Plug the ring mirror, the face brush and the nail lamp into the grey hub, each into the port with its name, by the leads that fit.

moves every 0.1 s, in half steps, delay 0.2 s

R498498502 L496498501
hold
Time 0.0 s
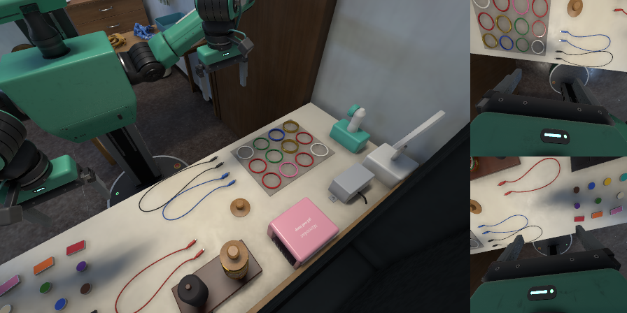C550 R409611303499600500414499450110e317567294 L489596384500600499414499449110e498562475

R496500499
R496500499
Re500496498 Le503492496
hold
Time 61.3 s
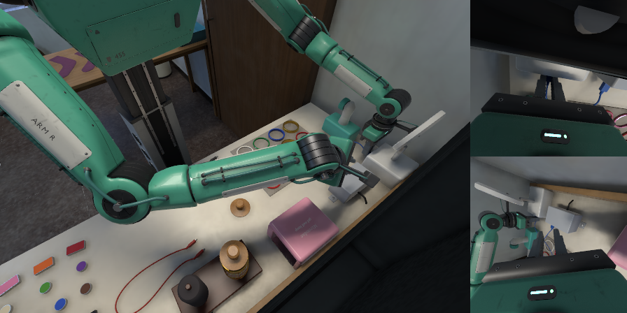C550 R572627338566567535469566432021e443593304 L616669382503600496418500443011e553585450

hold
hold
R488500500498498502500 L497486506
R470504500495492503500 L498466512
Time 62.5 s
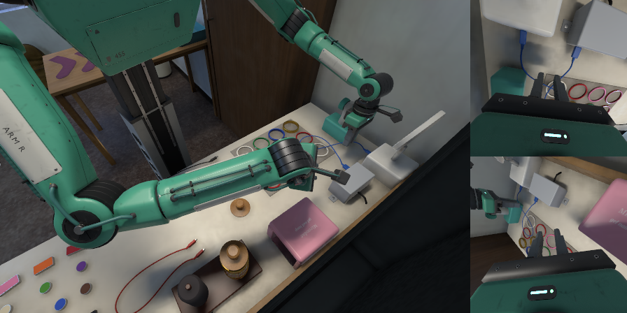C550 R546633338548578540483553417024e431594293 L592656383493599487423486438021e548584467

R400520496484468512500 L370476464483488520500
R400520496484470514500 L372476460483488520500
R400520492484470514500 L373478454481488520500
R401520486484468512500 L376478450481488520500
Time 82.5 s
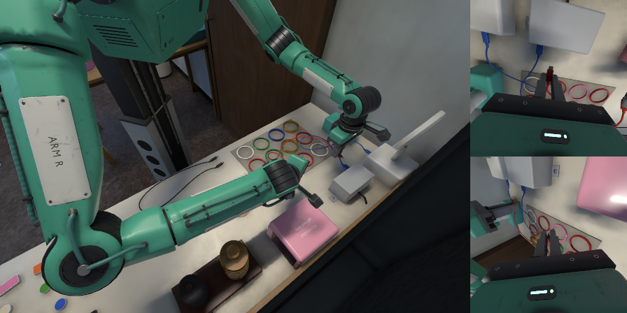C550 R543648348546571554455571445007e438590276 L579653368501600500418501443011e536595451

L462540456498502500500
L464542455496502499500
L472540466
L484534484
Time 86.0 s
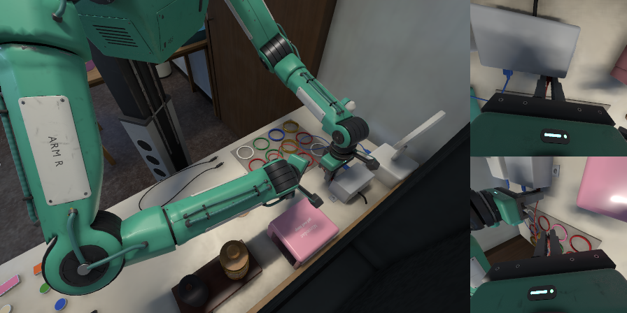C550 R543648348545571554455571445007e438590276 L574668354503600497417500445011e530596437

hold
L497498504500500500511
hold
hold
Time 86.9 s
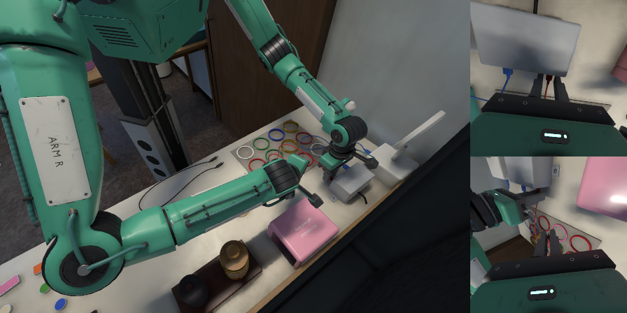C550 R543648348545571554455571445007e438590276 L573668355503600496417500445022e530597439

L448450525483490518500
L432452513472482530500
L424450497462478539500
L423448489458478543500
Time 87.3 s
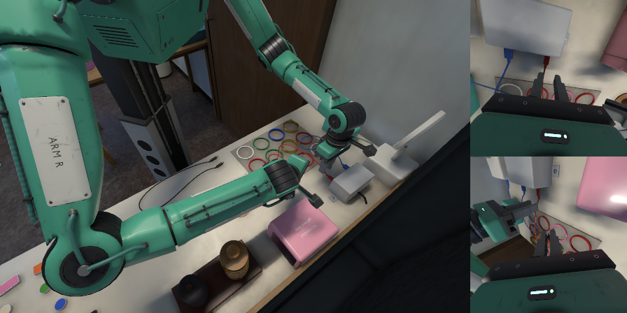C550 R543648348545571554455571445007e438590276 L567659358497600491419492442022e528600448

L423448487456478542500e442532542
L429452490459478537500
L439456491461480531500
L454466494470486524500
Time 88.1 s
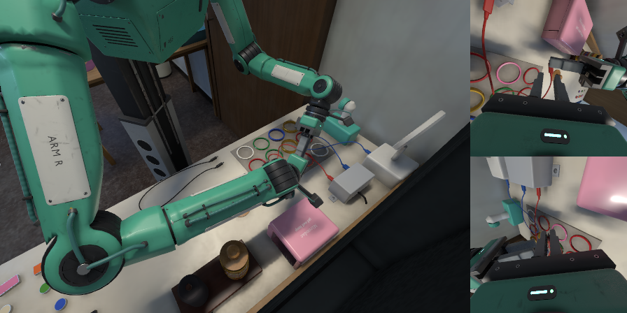C550 R543648348546571554455571445007e438590276 L542641356464572441453431444022e507611463

hold
L495514493500500502510
L490528482498498502500
L487532478498498502500
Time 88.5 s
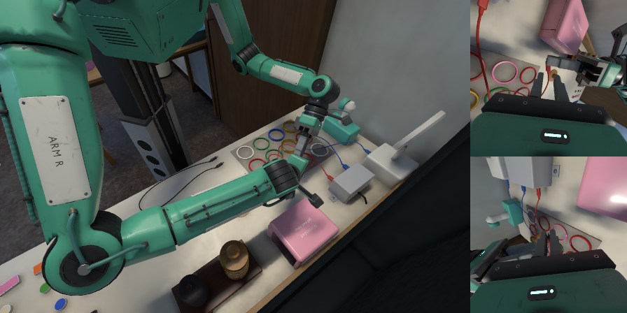C550 R543648348545571554455571445007e438590276 L541641355464571439455430445022e505612463

L489528480
L490522484
L490514486
L493508495
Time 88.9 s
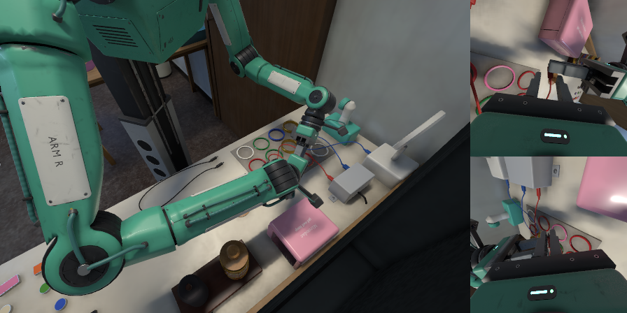C550 R543648348545571554455571445007e438590276 L539648351463569438456428445032e504612460

hold
hold
hold
L500498502
L500498502500500500468
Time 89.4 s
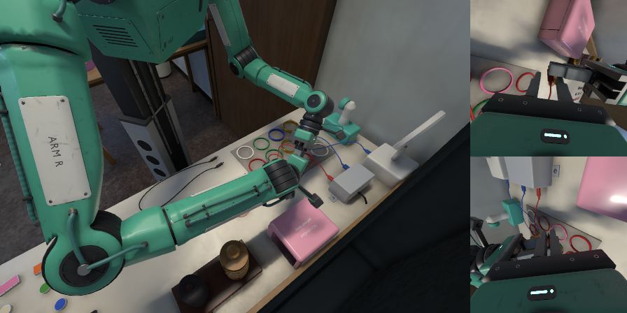C550 R543648348545571554455571445007e438590276 L538649349464570438456429445032e503612459

hold
hold
hold
hold
hold
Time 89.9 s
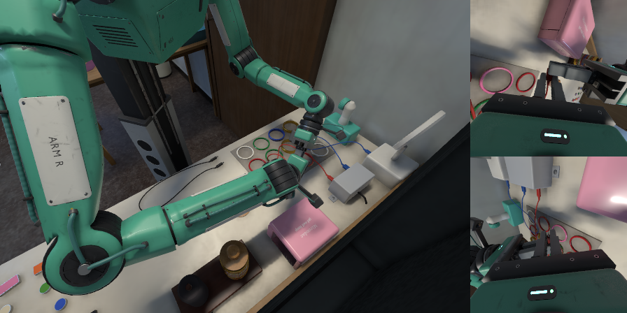C550 R544648348546571554455571445007e438591276 L538649349463570438456428445012e503612458

R497498504500498500514
hold
hold
hold
R495490491 L498498514502500498500
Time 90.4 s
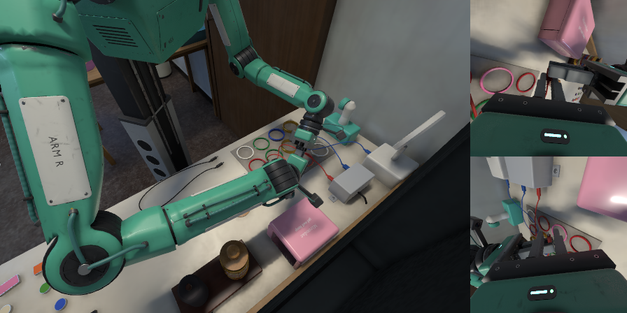C550 R543648348546571554456571445021e438591276 L538649349464570438456429445011e503612458

R491474477 L497500536507502495500
R502464482 L493500564512506489500
R527466510498500498500 L492502588514508486500
R554478546495500495500 L493502606518510484500
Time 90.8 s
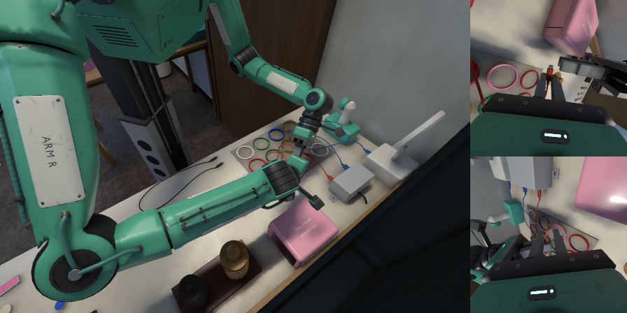C550 R543645344545571554456571445021e437589274 L538649354465573441454432443011e503612461

R576492575493500493500 L496502617521510483500
R586500591493500493500 L504502620521510481500
R588502591491500493500 L514504619521512481500
R586502591491500493500 L528502615523512479500
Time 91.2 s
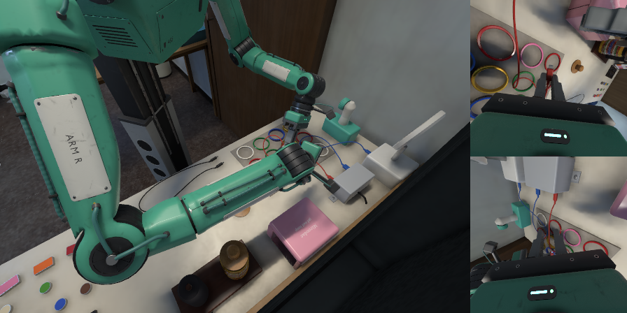C550 R555642355548571552458571443021e446592280 L537650376471584453442446439011e503611477

R587502589493500491500 L545502609523510477500
R587502589493500491500e587510585 L560500603521510477500e525470556
R585502589493500493500e587500587 L571500597519512478500
R585502589493500493500e586494591 L574500591519512478500
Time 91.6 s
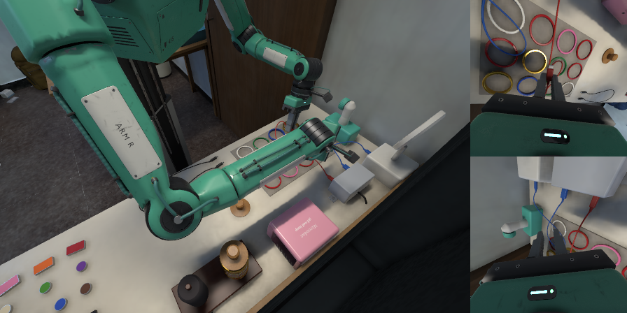C550 R574643373552571548462570439021e464599297 L545651399483594469430466437011e506605494

R585502587493500491500e582488594 L577500587519510476500
R579502582493500491500 L570498578517508478500
R569502572493500493500 L561500569515508480500
R553506554495500495500 L545504553512506484500
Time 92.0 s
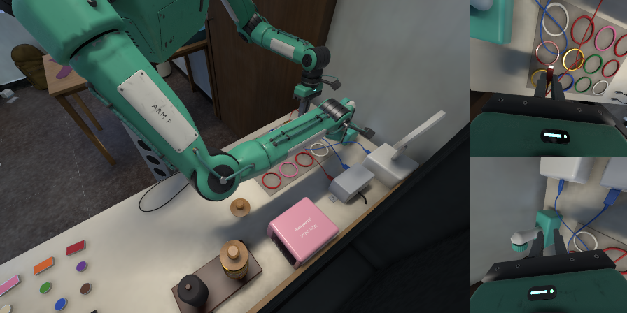C550 R593644392555570545466568435021e482598316 L562651418496598483421486440011e512598505

R534512533497500495500 L530510534510506489500
R514514514 L514510514507504493500
hold
hold
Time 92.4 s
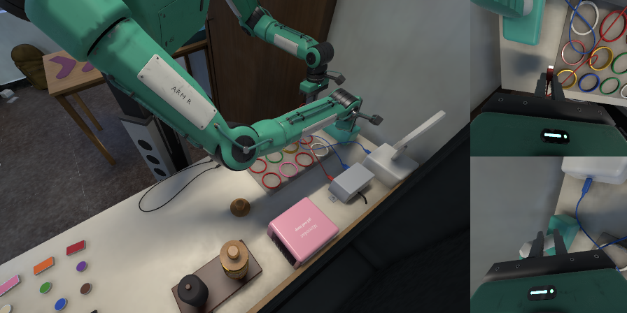C550 R604646403557570543468567433021e493594331 L571653429505599490418499443011e514594510

L496498499
R498498500
hold
hold
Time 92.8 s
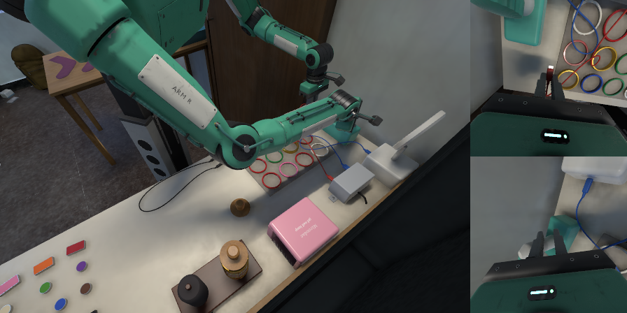C550 R604647403557570543469567433021e493594332 L571653429506599491418500443011e515594510

hold
hold
R494496497 L497498495
R494496497
hold
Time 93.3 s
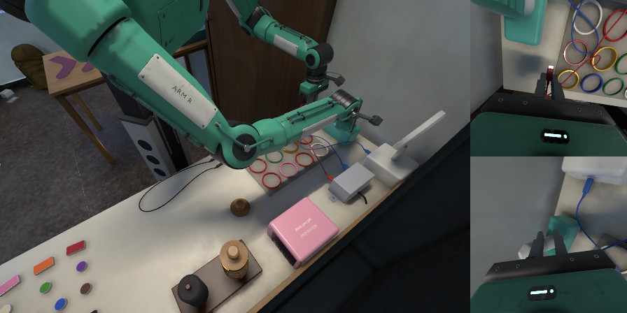C550 R604647403557570543469567433021e493594332 L571653429506599491418500443011e515594510

hold
hold
L498496498e480520483
Le457542464
R496498497 L496498497e444552450
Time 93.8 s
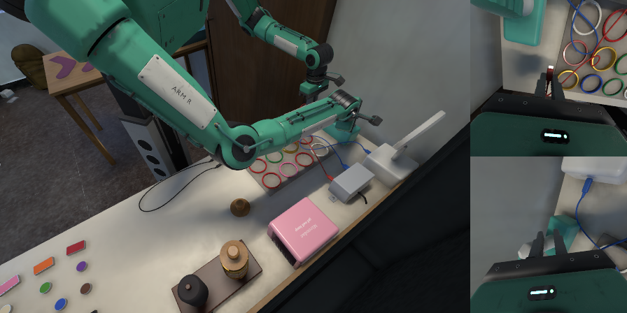C550 R604647402557570543469567433021e493594332 L571653428506599491418500443011e515594510

Le443552444
L498498500e442548437
Le445544432
Le448540426
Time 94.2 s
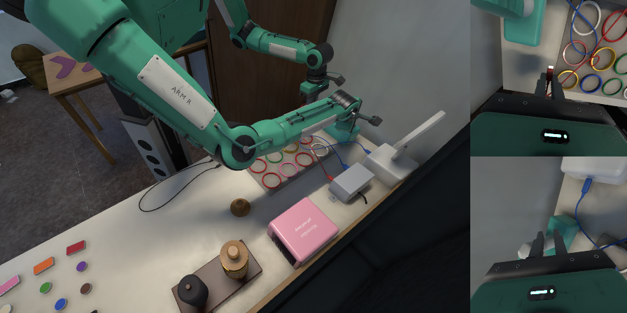C550 R603647402557570543469567433021e493594331 L571653428506599491418500443011e504603501

Le451536420
Le453530417
L498498500e457524415
Le471516435
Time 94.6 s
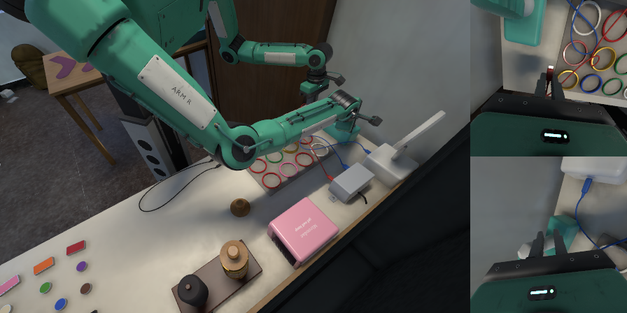C550 R604647402557570543469567433021e493594332 L571653428506599491418500443011e492612486

hold
hold
hold
R505518495500504498479 L519512509
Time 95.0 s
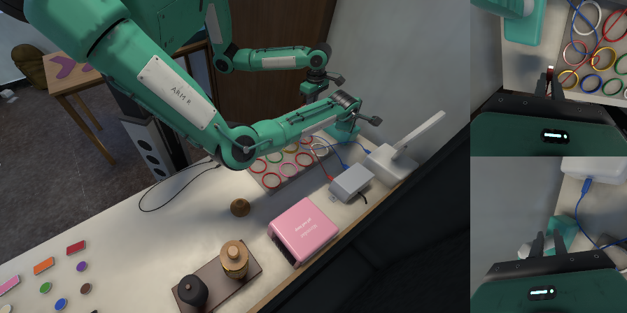C550 R603647402557570543469567433021e493594332 L571653428506599491418500443011e485615474

R509538491500508498500 L540526520500502500500
R507546491 L559536528498504500500
R503538494498504500500 L563540529498506498500
R497530495498502502500 L550542521
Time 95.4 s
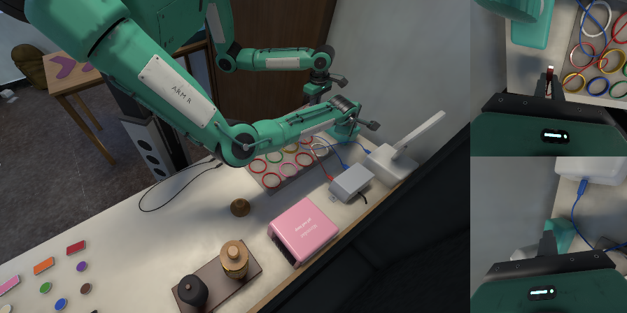C550 R605652401559569541467567434000e493595334 L576657431506599491417500444011e488615475

R493524495 L530538514500502498500
R489534492497500504500 L516528504
R487542490495500505500 L508516497
R485544490495500507500e506496503 L505508495
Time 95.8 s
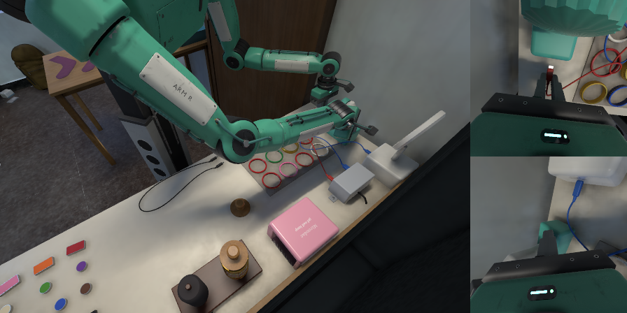C550 R606655401560569540467568434000e493594336 L586666435506599490416500446011e496613476

Re506496503
hold
L500498498
hold
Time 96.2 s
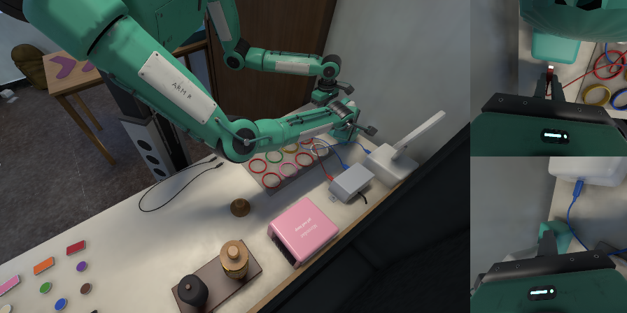C550 R606655401561568541468568434000e494594336 L586668435507599490416500446011e497613475

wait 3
L502498500
L504498501
hold
hold
L500500500
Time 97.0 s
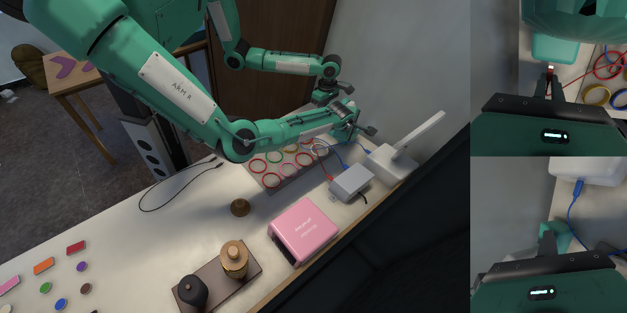C550 R606655401561568541468568435000e494594336 L587667435507599490416500446011e497613475

hold
L500500498
L501502494502502502500
L503502492
L505504493
L505506495
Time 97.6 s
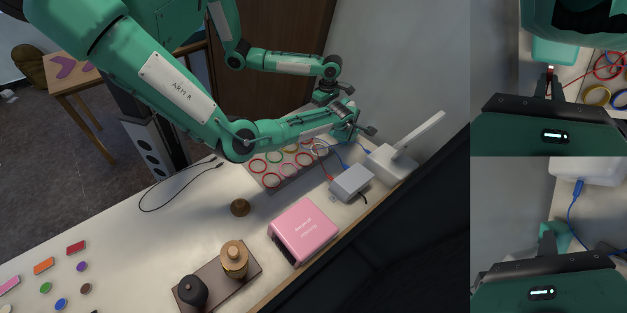C550 R606655401561568541468568435000e494594336 L587668434506599491415500447011e498612475

L503504494
L503502496
L503500496
hold
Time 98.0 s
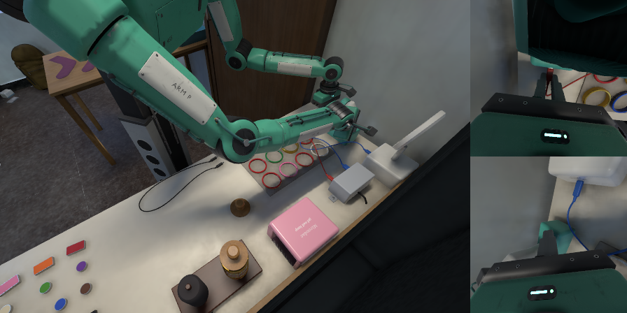C550 R606655401561568541468568435000e494594336 L588669433505599491415500447011e499612474

hold
hold
L505498491498500500500
L508498485
L510496483498500498500
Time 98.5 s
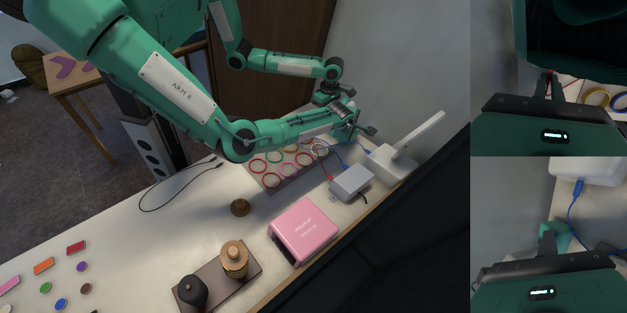C550 R606655401561568541468568435000e494594336 L588669433505599491415500447011e499612473

L510496483
L510496483496500497500
L508496485
hold
